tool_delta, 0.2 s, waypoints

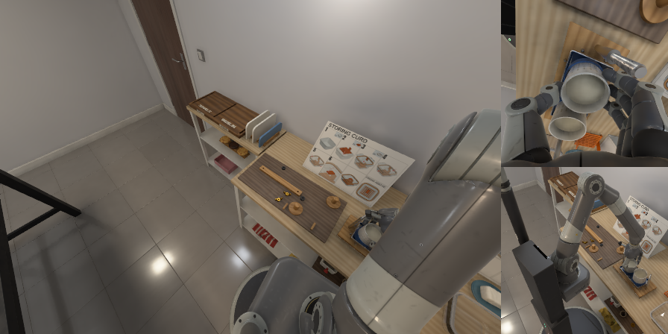R 523 735 212, 0 100 0, 42 0 91, 75, tips 0 -48 176, 30 38 177, 0 50 178, -30 41 178. Base. Camera 836, 0 79 61, 100 0 0

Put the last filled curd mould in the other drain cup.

R500500500500500500509t500495500i500505500m500505500r500505500 B501500500
